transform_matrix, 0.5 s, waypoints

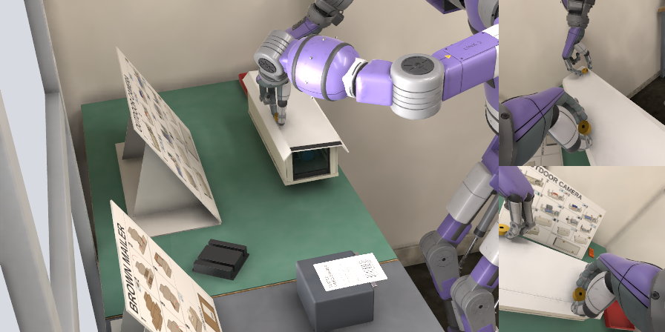R 435 -208 127, 0 1 -100, 95 -32 0, 30, tips 15 24 125, 24 69 125, 7 69 125, -10 40 66. L 528 -18 126, -1 0 -100, 9 100 0, 30, tips 15 -24 124, 24 -69 126, 6 -69 125, -10 -40 66. Base. Camera 908 1471 959, -17 -83 -53, -97 24 -6
right matrix: 0.322 0.947 0.000 0.435 0.947 -0.322 0.010 -0.208 0.010 -0.004 -1.000 0.127; gripper: 0.030; thumb: 0.015 0.024 0.125; index: 0.024 0.069 0.125; middle: 0.007 0.069 0.125; ring: -0.010 0.040 0.066
left matrix: -0.996 0.094 -0.009 0.528 0.094 0.996 0.001 -0.018 0.009 0.001 -1.000 0.126; gripper: 0.030; thumb: 0.015 -0.024 0.124; index: 0.024 -0.069 0.126; middle: 0.006 -0.069 0.125; ring: -0.010 -0.040 0.066
base: 0.000 0.000 0.000

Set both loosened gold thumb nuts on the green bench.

right matrix: 0.569 0.822 0.003 0.435 0.822 -0.569 0.004 -0.208 0.006 0.000 -1.000 0.127; gripper: 0.018; thumb: 0.016 0.027 0.125; index: 0.024 0.060 0.125; middle: 0.007 0.060 0.125
left matrix: -0.929 0.369 -0.005 0.528 0.369 0.929 -0.001 -0.019 0.005 -0.003 -1.000 0.127; gripper: 0.017; thumb: 0.015 -0.027 0.124; index: 0.024 -0.064 0.126; middle: 0.006 -0.059 0.126
